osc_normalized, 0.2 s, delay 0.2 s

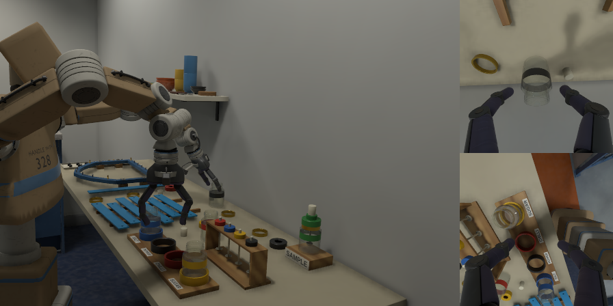R 440 -232 162, 0 0 -100, -100 0 0, 72, tips 0 -45 146, 0 44 147. L 619 387 88, 48 20 -85, -39 92 0, 78, tips 0 48 146, 0 -47 147. Base. Camera 458 -1267 527, 13 97 -18, 99 -13 4

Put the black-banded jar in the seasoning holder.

[0.000, 0.000, 0.000, 0.000, 0.000, 0.000, -0.15, 0.000, 0.000, 0.000, 0.000, 0.000, 0.000, 0.024, 0.007, -0.048, 0.000, 0.000, 0.000, -0.24, 0.000, 0.000, 0.000, 0.000, 0.000, 0.000, 0.000, 0.000, 0.000]
